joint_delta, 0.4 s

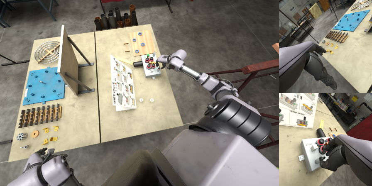R joints -12 51 103 47 -50 3, 443 -489 129, -1 0 -100, 99 14 -1, 25, tips 15 27 124, 22 67 126, 5 67 125, -11 40 66, -27 37 60. L joints -3 29 140 3 -109 49, 380 394 288, 0 0 -100, -78 -63 0, 96, tips 15 12 123, 26 -105 124, 5 -106 125, -16 -106 122, -40 -102 103. Torso joints 637. Base. Camera 199 -34 842, 24 -21 -95, -66 -75 0

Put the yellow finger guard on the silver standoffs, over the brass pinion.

R514560477696499275499t500499500i501501500m500500500r500500500l500500500 L500501500500500500500 B500500500
